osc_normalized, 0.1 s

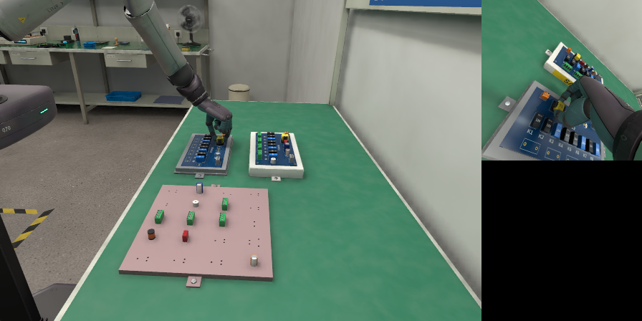R 535 359 28, 1 0 -100, 100 0 1, 7, tips 15 31 124, 16 61 126, 6 45 63, -10 43 56, -22 42 51. Base. Camera 646 -589 422, -4 89 -45, 100 6 2

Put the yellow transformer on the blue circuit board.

[0.002, 0.000, 0.018, 0.000, 0.000, 0.000, 1.00, -0.013, -0.088, 0.025, -0.012, 0.075, 0.025, 0.000, 0.000, 0.000, 0.000, 0.000, 0.000, 0.000, 0.000, 0.000, 0.000, 0.000, 0.000]
